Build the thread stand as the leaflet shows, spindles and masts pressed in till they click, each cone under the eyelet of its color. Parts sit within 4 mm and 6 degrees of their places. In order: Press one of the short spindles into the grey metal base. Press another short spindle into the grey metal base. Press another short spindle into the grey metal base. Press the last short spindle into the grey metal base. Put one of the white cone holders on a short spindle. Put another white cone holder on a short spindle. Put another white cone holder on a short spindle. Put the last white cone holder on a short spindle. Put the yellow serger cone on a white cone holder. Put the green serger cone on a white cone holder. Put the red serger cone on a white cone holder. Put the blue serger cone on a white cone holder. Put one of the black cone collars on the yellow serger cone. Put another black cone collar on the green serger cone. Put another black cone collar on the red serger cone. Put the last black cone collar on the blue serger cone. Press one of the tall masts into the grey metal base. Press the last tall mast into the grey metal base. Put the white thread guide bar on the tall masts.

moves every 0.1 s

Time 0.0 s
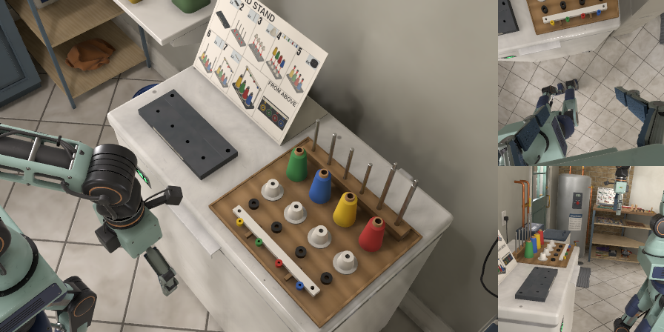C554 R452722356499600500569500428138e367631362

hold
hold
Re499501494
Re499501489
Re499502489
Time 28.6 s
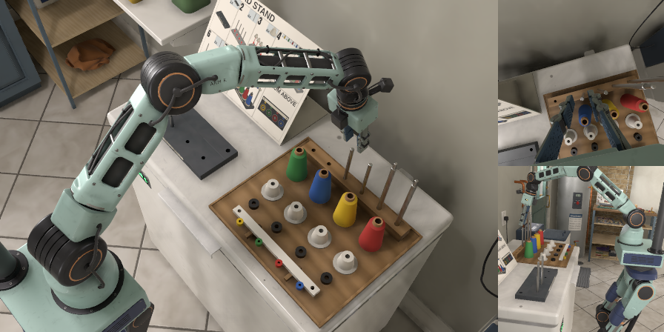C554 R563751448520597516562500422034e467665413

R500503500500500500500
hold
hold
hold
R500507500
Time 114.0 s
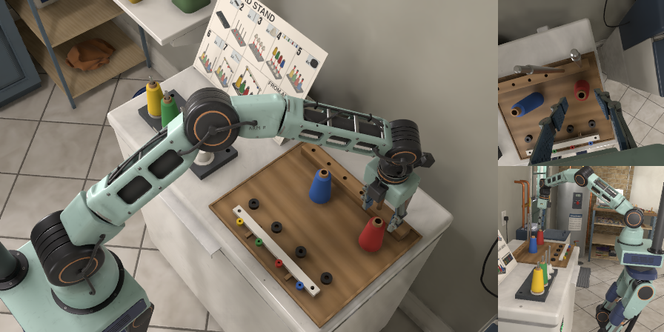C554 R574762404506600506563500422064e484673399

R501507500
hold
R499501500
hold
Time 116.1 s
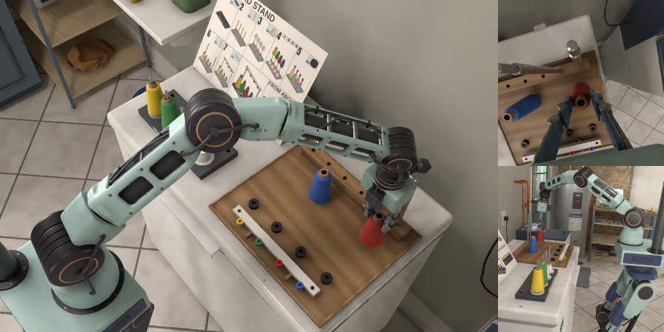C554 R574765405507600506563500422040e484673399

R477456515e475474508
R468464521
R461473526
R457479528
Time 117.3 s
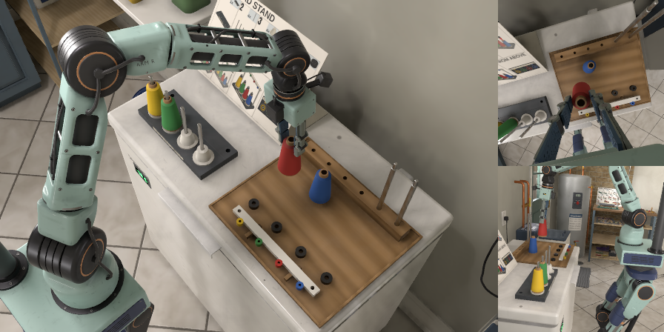C554 R521739439508600505563499422040e438643404

R454489530500501501500
R454489530
R454489530e477494495
R455489530
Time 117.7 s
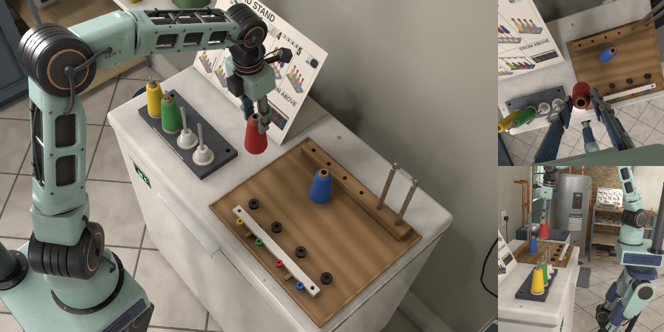C554 R501734452508600505562499422040e427639400

R455489530
R455489530
R455489530
R454489530
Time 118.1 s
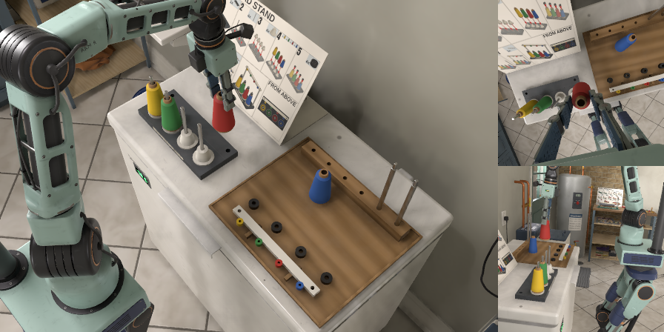C554 R482729466508600505562499422040e420638398

R455489530
R455490529
R459496526e485503507
R466503522
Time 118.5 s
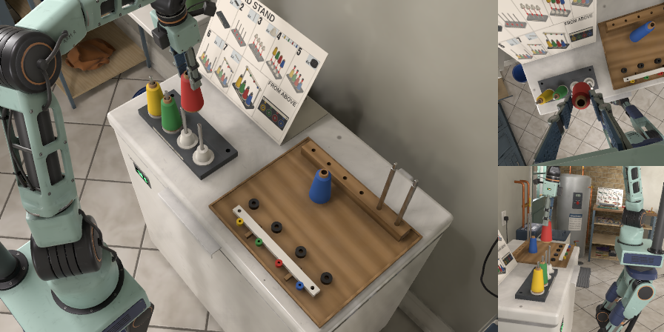C554 R463725478508600505562499422040e414639400

R479512515
R491518507
R497514502
R499507500
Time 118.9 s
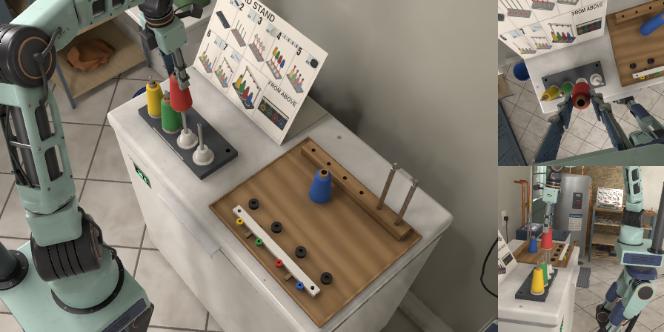C554 R457731482507600505562499422040e412640403

hold
R500501500
hold
hold
R501501500
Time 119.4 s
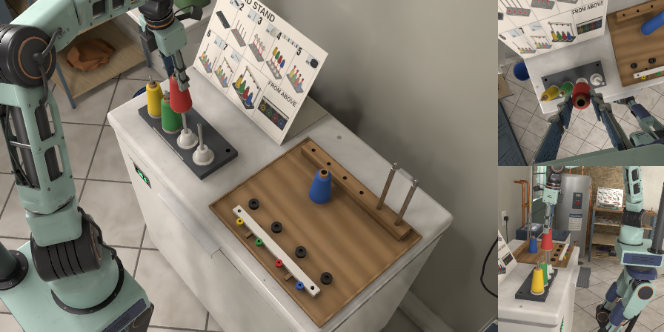C554 R457732482507600505562499422040e412640404

R501504501
R500510501
R500516500
R500525499
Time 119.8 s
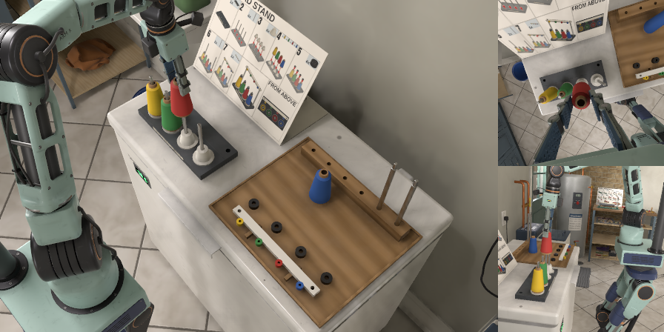C554 R457738482507600505562499422040e412641405

R501532500
R501535500
R500534500
R499535500
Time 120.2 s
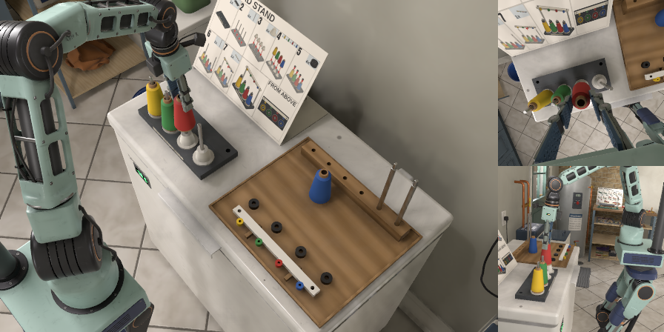C554 R457753482507600505562499422040e412644411

R500535500e497510515
R500533500
R500529500
R500521500
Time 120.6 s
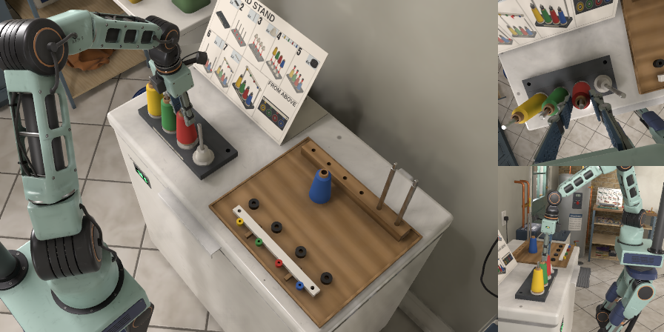C554 R457767482507600505562499422040e411649417

R500514499
hold
R500504500
hold
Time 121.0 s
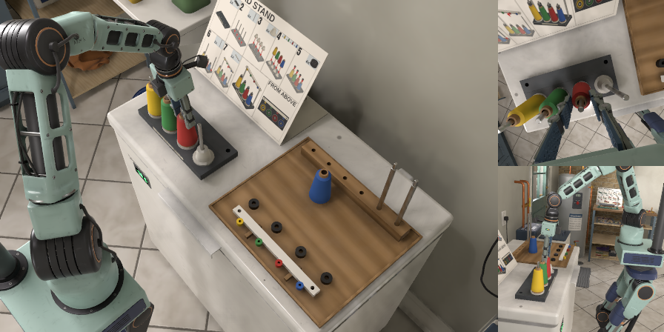C554 R457769482507600505562499422040e412649418

hold
R500502500500500500518
R500501500
hold
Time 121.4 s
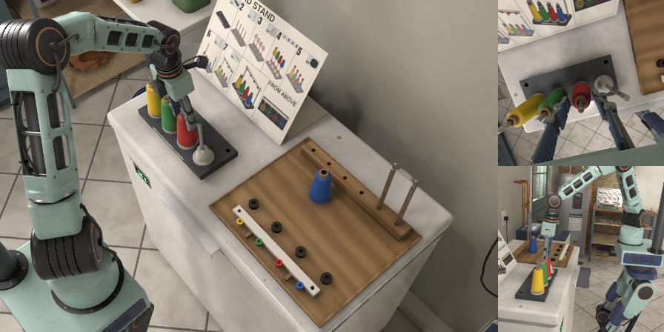C554 R457769482507600505562499422058e412650418

R500497500
R500489500
R500479500
R502466498
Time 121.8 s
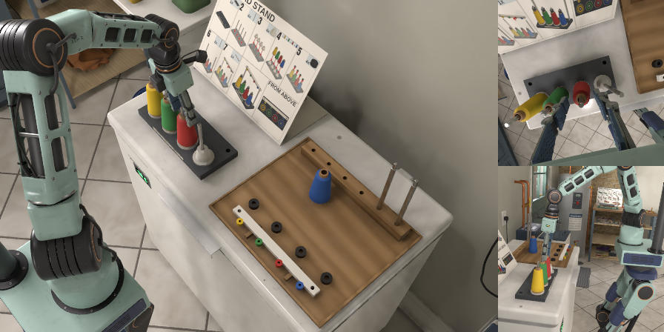C554 R457763482507600505562500422058e412648416

R508458496
R519460491
R530470485
R540483481
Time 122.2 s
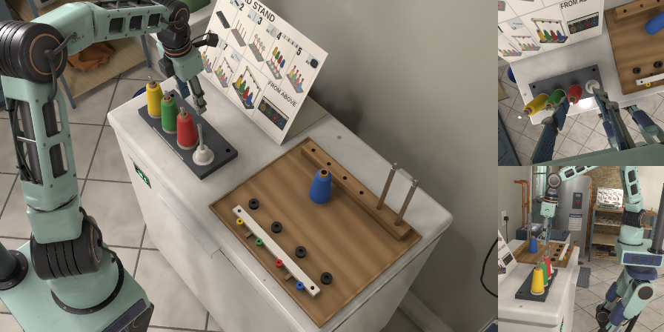C554 R467747477507600506562500422058e415642408

R546493478e515499498
R548500477
R547504477500500500506
R546506478
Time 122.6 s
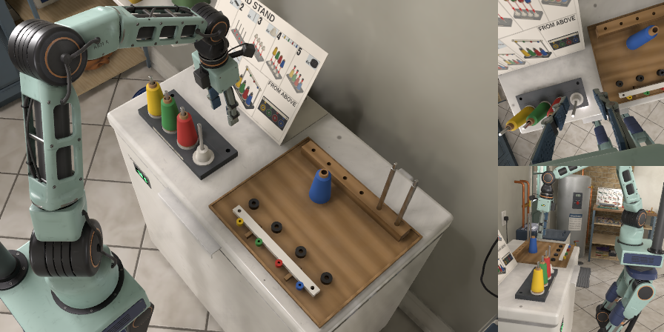C554 R487747467507600506562500422058e423643408

R547507477
R548507477
R548506477
R546506478e523510508
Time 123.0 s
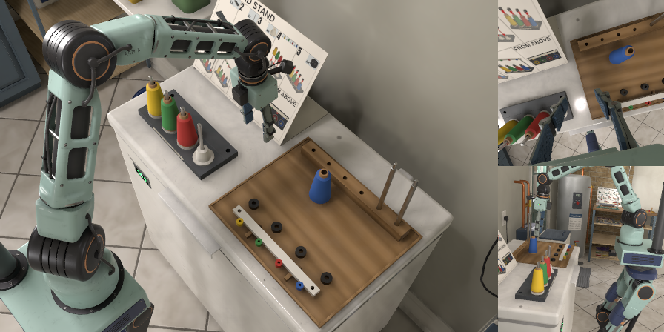C554 R508750457506600506562500422064e434646410

R546506478
R546506478
R546506477
R547506476
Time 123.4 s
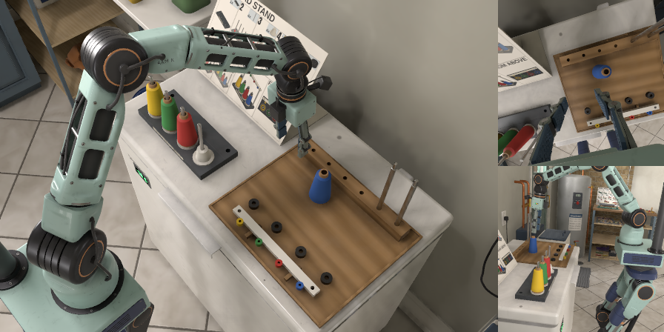C554 R528753447506600506562500422064e446651413

R546507478
R541512480500499499500
R534518483
R522521489
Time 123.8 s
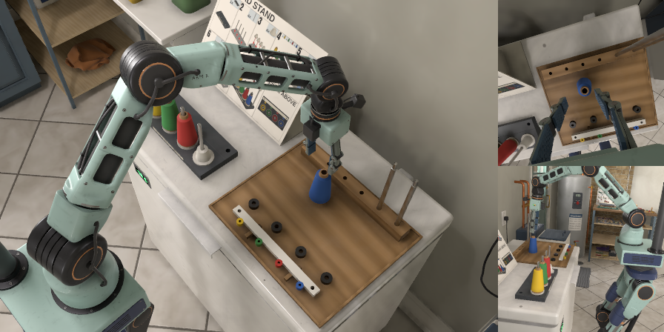C554 R543758440506600505563500422064e460659412

R510520495
R502514499
R500507500
R500503501
